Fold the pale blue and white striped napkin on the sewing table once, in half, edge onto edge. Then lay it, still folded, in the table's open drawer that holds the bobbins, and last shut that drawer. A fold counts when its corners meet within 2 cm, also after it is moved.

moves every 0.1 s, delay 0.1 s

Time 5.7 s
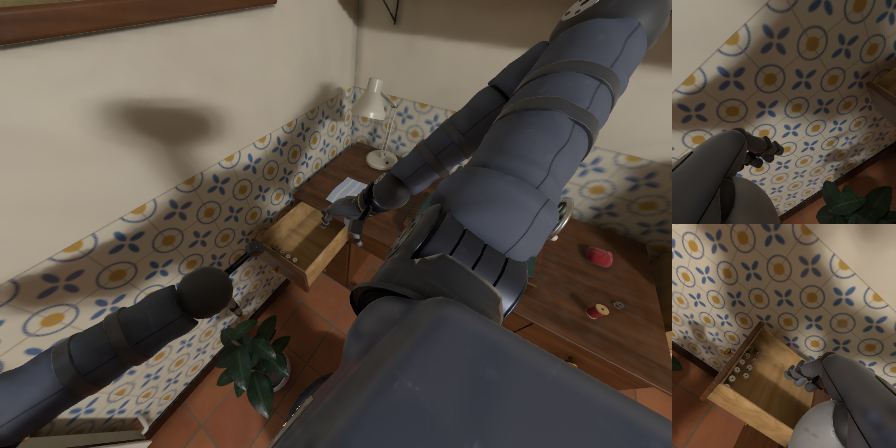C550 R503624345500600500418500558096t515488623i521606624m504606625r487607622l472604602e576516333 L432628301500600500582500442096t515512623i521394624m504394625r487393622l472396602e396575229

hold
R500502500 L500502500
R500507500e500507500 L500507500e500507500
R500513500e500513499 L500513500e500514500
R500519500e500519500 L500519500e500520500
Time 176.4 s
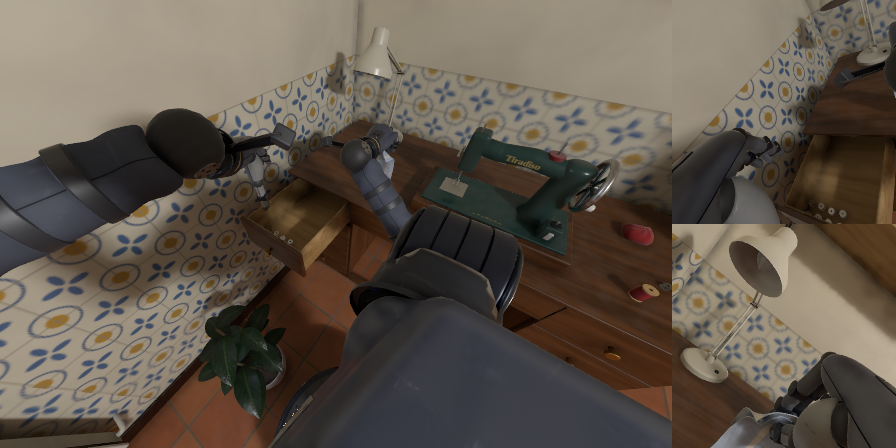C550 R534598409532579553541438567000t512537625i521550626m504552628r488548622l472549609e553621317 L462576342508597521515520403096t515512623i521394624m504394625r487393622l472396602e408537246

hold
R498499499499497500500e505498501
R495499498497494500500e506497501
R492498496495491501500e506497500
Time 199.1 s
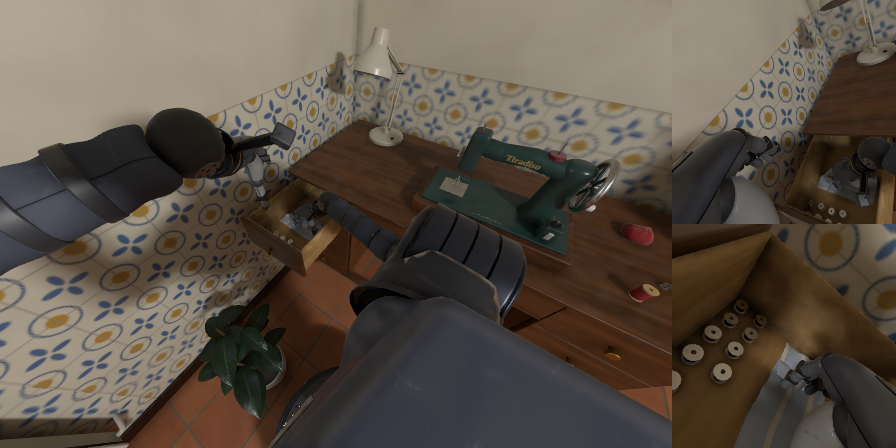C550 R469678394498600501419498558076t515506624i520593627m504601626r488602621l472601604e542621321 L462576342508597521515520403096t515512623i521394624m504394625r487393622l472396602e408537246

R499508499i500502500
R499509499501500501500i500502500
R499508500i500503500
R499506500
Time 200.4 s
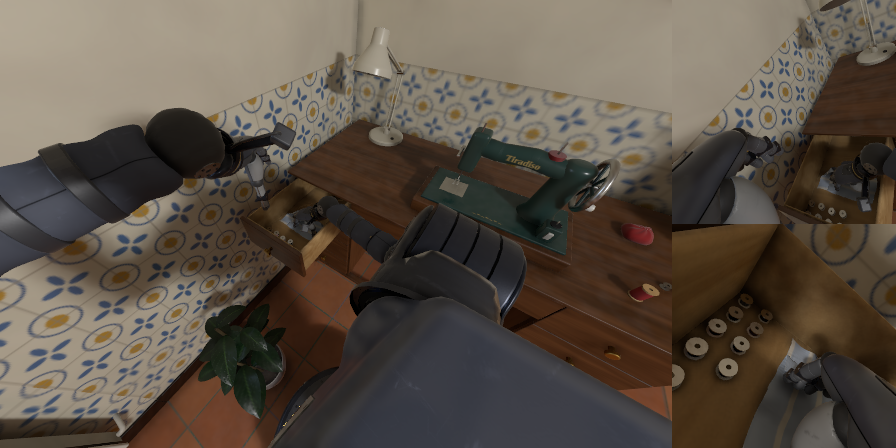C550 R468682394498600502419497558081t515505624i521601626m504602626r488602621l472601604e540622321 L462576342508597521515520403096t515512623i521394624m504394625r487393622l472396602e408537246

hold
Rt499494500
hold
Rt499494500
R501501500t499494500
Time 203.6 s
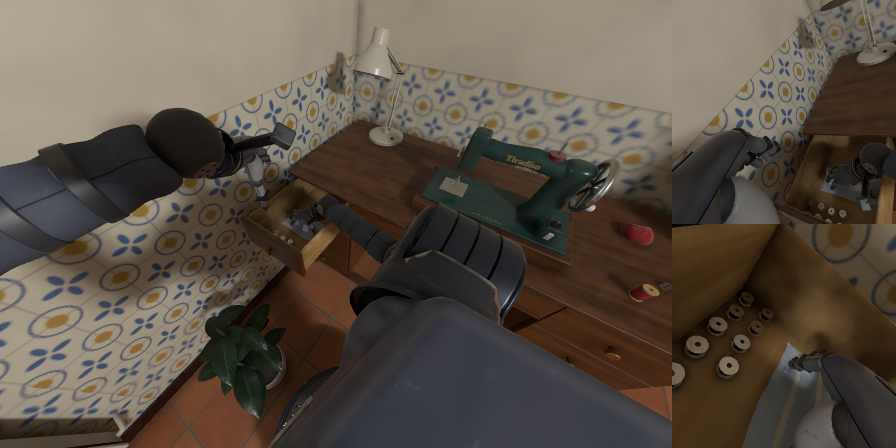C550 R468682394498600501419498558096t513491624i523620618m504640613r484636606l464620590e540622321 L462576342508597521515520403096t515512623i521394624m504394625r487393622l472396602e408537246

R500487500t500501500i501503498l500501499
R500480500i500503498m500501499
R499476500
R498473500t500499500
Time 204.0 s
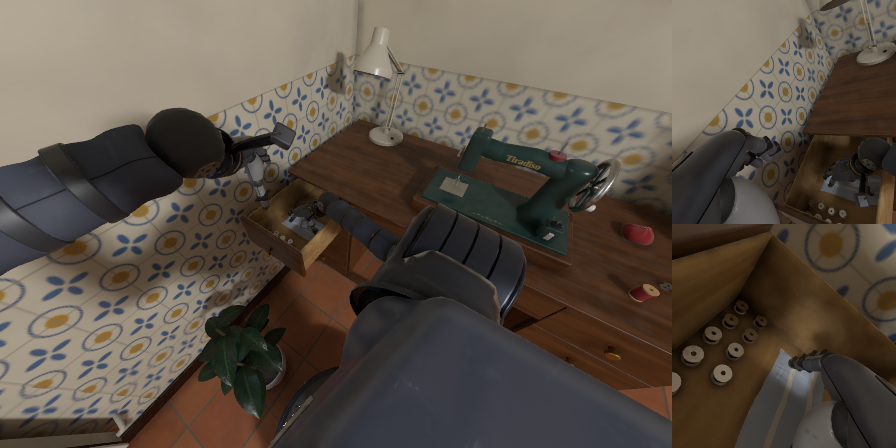C550 R468675394498600502419497558096t513492624i524620617m504642612r484636606l464621589e543621322 L462576342508597521515520403096t515512623i521394624m504394625r487393622l472396602e408537246

R497472500t501499500i500503498
R495468500500499501500t500499500
R493464500t500501500i501503498
R492464500501500501500
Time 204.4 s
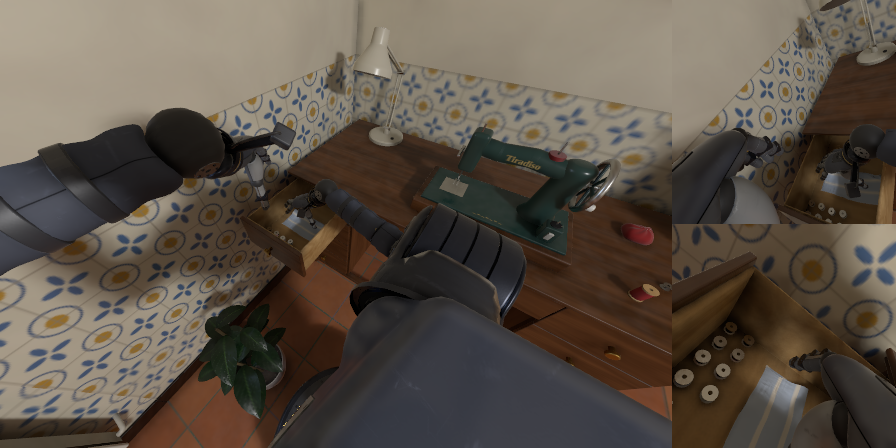C550 R466661393497600502418496557096t513491624i524620617m504642612r484636606l464621589e544619324 L462576342508597521515520403096t515512623i521394624m504394625r487393622l472396602e408537246

R492466500
R494474499t500499500
R496483499500500501500t501499500e496499502
R498491500t500499500
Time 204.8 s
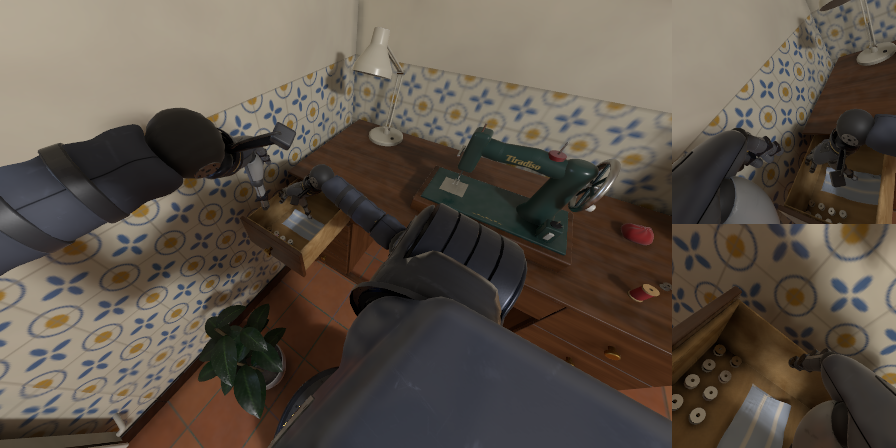C550 R464650393496600503418495558096t513492624i524620617m504642612r484636606l464621589e544617327 L462576342508597521515520403096t515512623i521394624m504394625r487393622l472396602e408537246

Rt500501500
hold
hold
Rt501508500i497477508m500456513r503462515l508479516 L496500493499499500500
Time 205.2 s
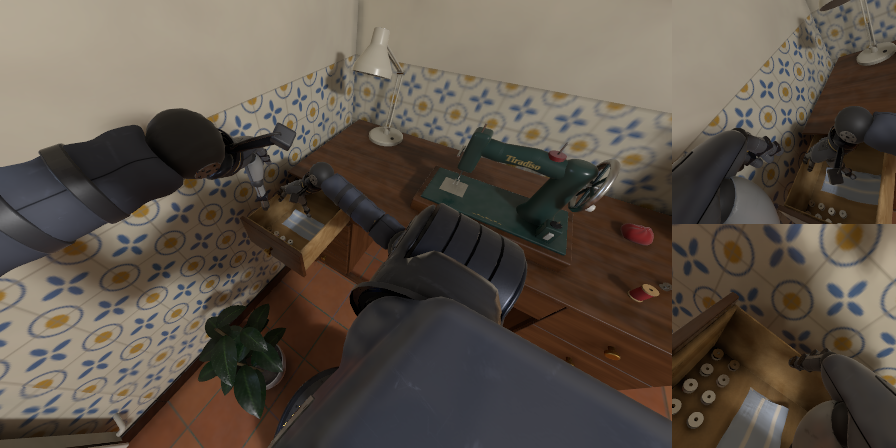C550 R463649394496600503418495558096t514492624i524620617m504642612r484636606l464621589e543617327 L462576342508597521515520403096t515512623i521394624m504394625r487393622l472396602e408538246

Rt501511500i497474508m500452513r503459515l508475518 L490501484498497500500
L482502472497494500500
Rt501505500i499490500m500487501r501485501 L477504463496492500500
Rt500503500i500491499m500487500r501486501l501491503 L474504458495491500500e477493471
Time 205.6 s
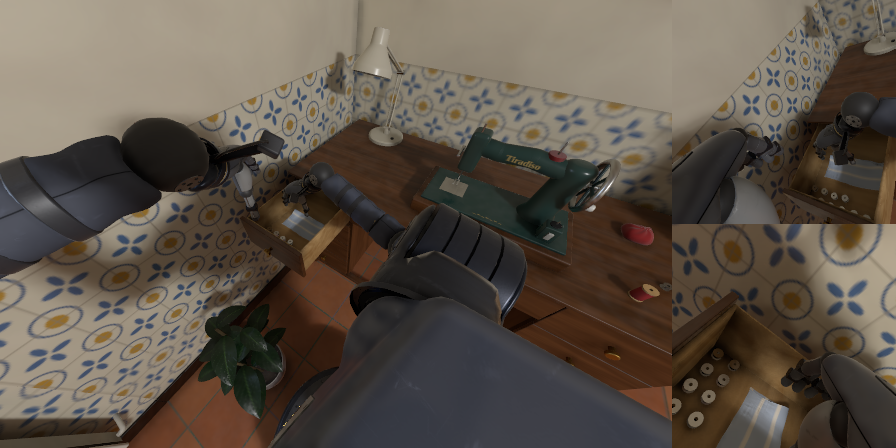C550 R463649393496600503418495558076t515503624i521594626m504595625r487596621l472597606e543617327 L456577333507598519521517404096t515512623i521394624m504394625r487393622l472396602e404537242

R500500499t500504500i500489500m500488501r500487500l501491503 L472505455494491499500e478492468
R499499496501503500500t500507499i500489500m500488500r500488500l500491502 L472505454493491499500
R497498492501506500500t500510500i500488500m500488500r500488500l500486501 L472505454494490500500
R494496486501510501500t500510500i500488500m500488500r500488500 L471504455494490500500
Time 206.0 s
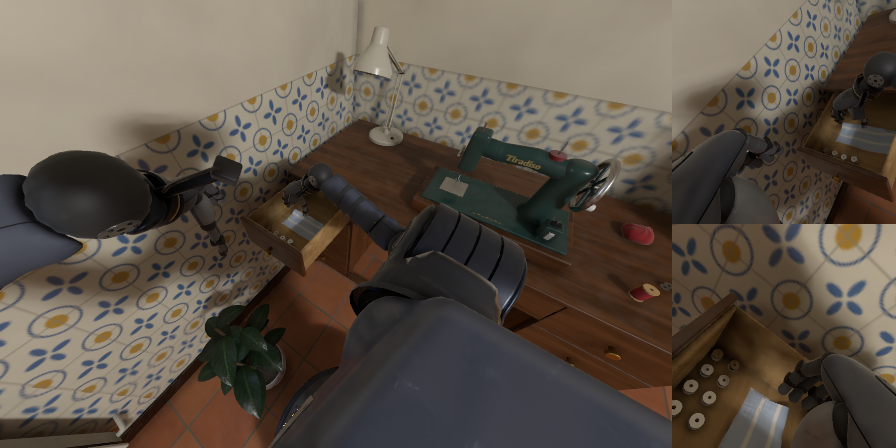C550 R463648392496600504421494561052t515511624i521579626m504579625r487578622l472583610e543619325 L443579311506599511536508407096t515512623i521394624m504394625r487393622l472396602e392534225

R492494480502513501500t500510500i500488500m500488500r500488500l500490499 L471504455494491500500e484495463
R492493477502516501500t500510500i500489500r500495500l500490499 L472504454493491500500
R491493476502517502500t500510500i500494500m500495500r500495500l500496500 L472505454493490500500
R490493475503517502500t500501500m500498500l500495500 L471505455494490500500
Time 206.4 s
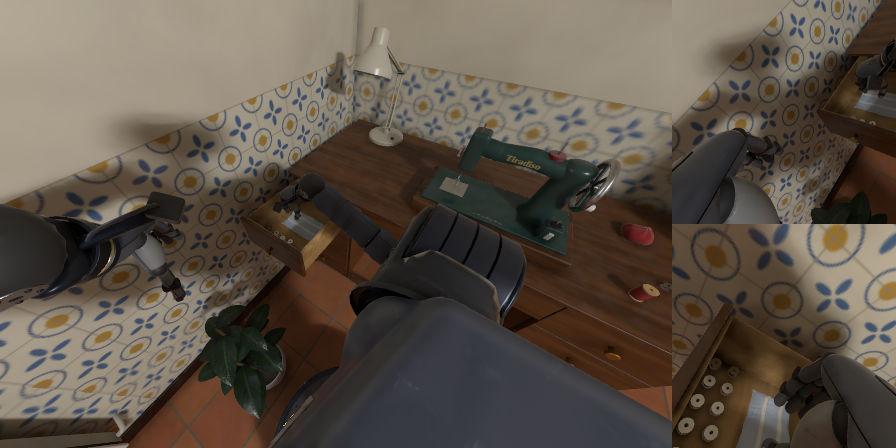C550 R459646383494600508437490577027t515524625i521565626m504567625r487567622l472570609e539625316 L431581291505600503550500413096t515512623i521394624m504394625r487393622l472396602e385534208

R491494476503517501500t501507498i500495499m500495499 L471505455494491500500
R491494477502517501500t500502500i500499500m500499500 L473504456494491500500e494499458
R492494479502515502500t501508498i500496499m500499499 L476504460495492500500e497498460
R494495484501511501500t500500501i500502500m500501500 L481503470496494500500
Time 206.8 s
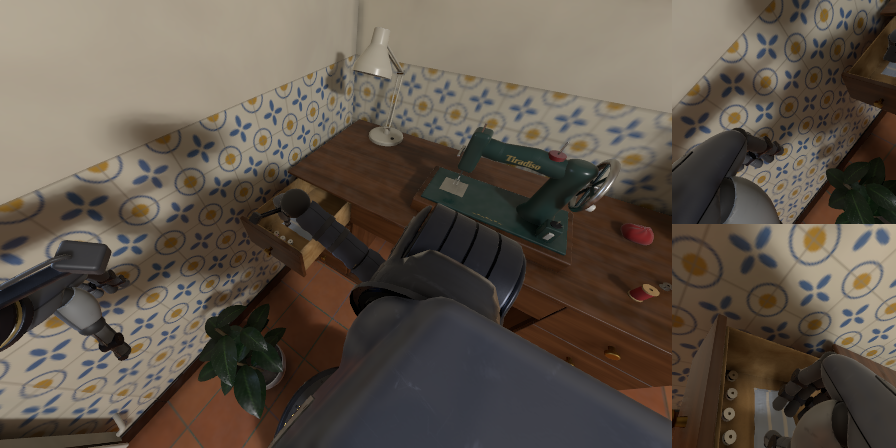C550 R455643373494599513458486590020t515529624i521563625m504564625r487565621l472567609e532630306 L419583272505600496561494421096t515512623i521394624m504394625r487393622l472396602e382534189

R497497490501508500500t500503500i500499500m500499500 L488502481497496500500
R498499496t500508498i500496499m500497500 L494501491498498500500
Rt499500500i500501500m500500501
hold
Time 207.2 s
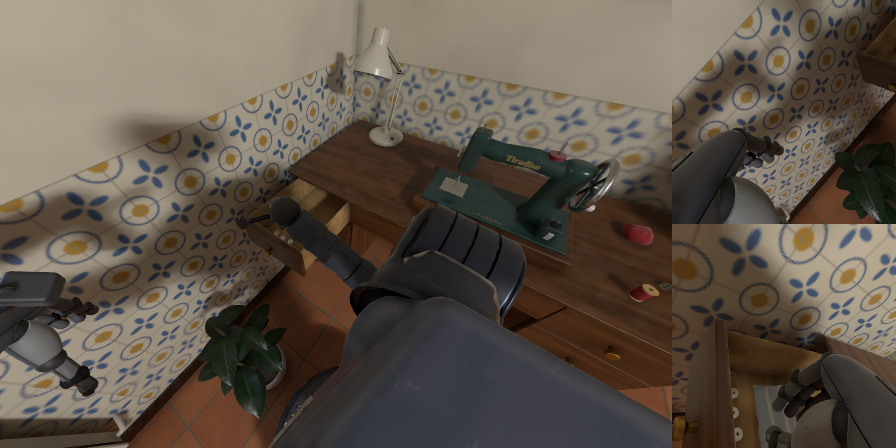C550 R454642370495599514465485592012t515534623i521560624m504563625r487565621l472567609e529631303 L415584267506600494564492423096t515512623i521394624m504394625r487393622l472396602e382535184

Ri500504501m500502500
R500500499t500498501
R498500496500503500500 L500500500
R497500491501506500500
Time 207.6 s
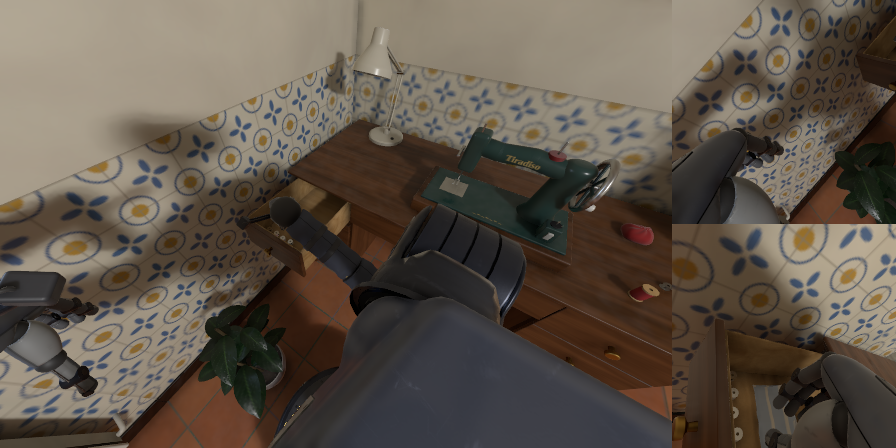C550 R454642370495599514467485593020t515529624i521564625m504565625r487565621l472567609e528632303 L415584267506600494564492423096t515512623i521394624m504394625r487393622l472396602e382535184

R494501483502510500500e492503490
R492501477503514500500e492502492
R491501474504517500500e489502493
R490501474505518500500e486501494
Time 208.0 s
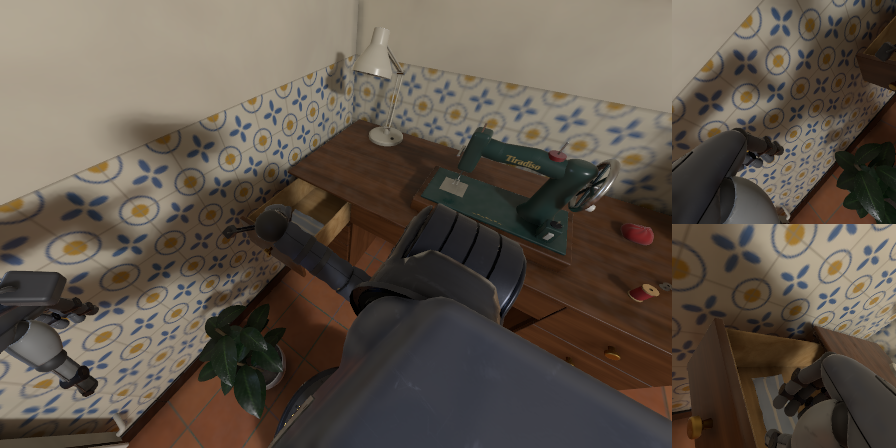C550 R451643361498598519485481597020t515529625i521564625m504565625r487565621l472567609e524633299 L415584267506600494564492423096t515512623i521394624m504394625r487393622l472396602e382535184

R490501473504518500500e483500495
R490503473504517501500e481500494
R489508472504516501500e479501488
R488515473503514500500e480501481
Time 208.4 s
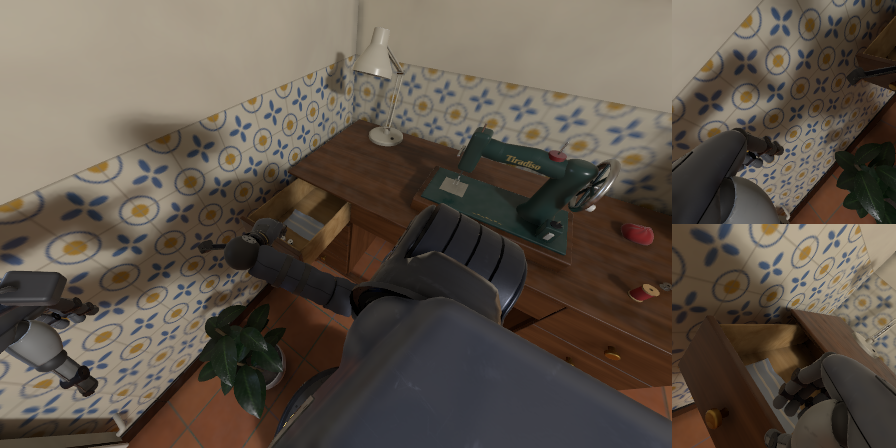C550 R447643351502597525508474596020t515529625i521564625m504565625r487565621l472567609e519633297 L415584267506600494564492423096t515512623i521394624m504394625r487393622l472396602e382535184

R490527480502509500500e489501482
R494538489e500502487
R498542496e505502492
R501540501e506502496
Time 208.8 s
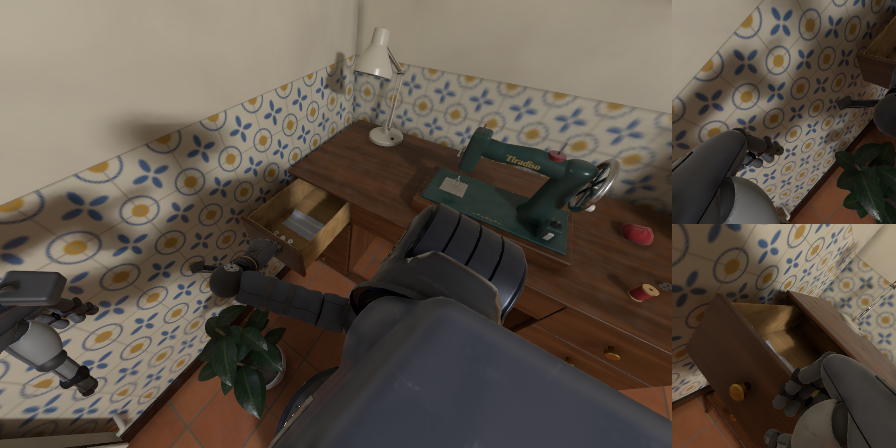C550 R444659343505596528519472594020t515529625i521564625m504565625r487565621l472567609e515634289 L415584267506600494564492423096t515512623i521394624m504394625r487393622l472396602e382535184

R504530506501501500500e506501500
R508518510502502499500
R510509513502503499500
R511504515503503499500
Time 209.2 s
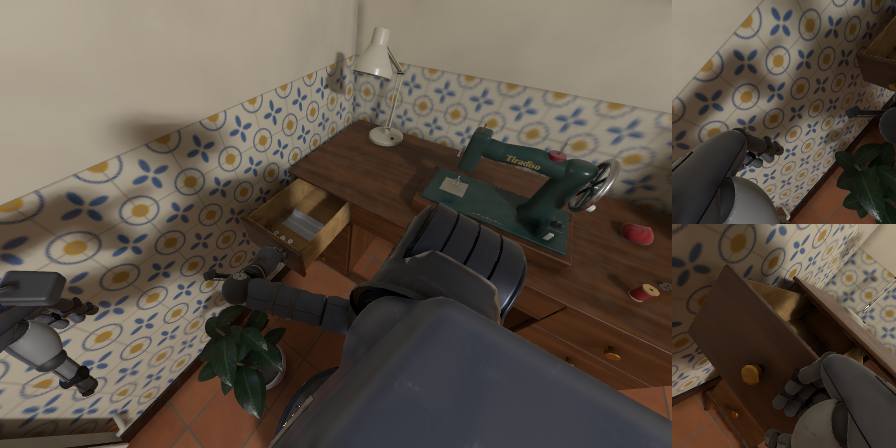C550 R446668347507595529520470593020t515529625i521564625m504565625r487565621l472567609e516634290 L415584267506600494564492423096t515512623i521394624m504394625r487393622l472396602e382535184

R513502518504504499500
R518502526506505498500r499504501
R524502533508507497500r499505501
R528502537509509497500m499502501r499506501
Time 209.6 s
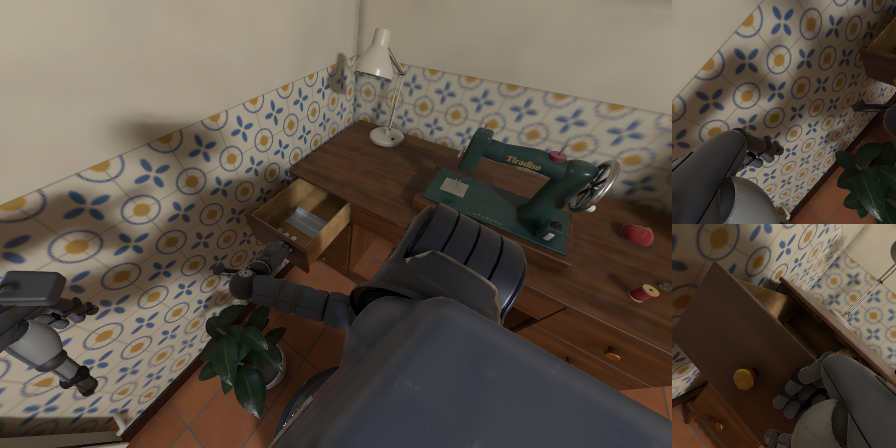C550 R451669354512592537525461589019t515529625i521564625m505562625r488561621l472567609e518634292 L416584267506600494564492423096t515512623i521394624m504394625r487393622l472396602e382535184

R530501538510510496500m499504501r499506501
R530500538511510496500m498505501r499506501
R529500538511510496500r498507501e503495519
R529501539511509496500m498507502r498508501
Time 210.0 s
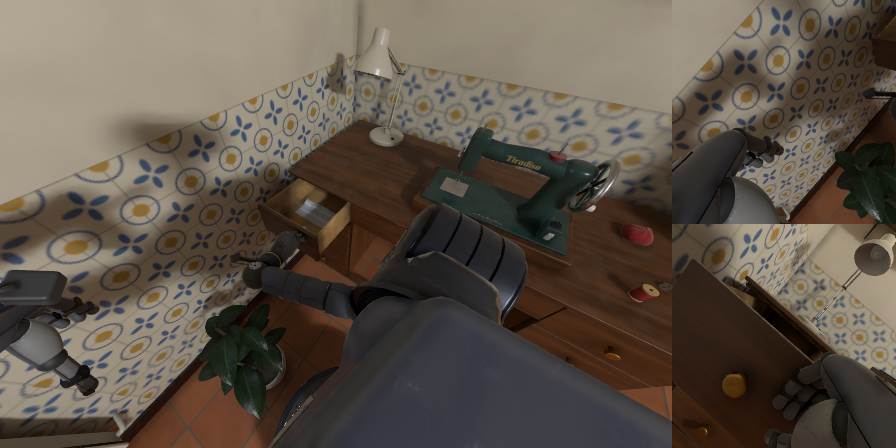C550 R462669369523584549533446578018t515529625i521564625m504560624r488561621l472567609e518633297 L416584267506600494564492423096t515512623i521394624m504394625r487393622l472396602e382535184

R528501539512509496500m499509503r498509502
R529501538511509496500m499510503r499510502
R527500536508507497500m499511503r499509502
R526499534506505498500m499512504
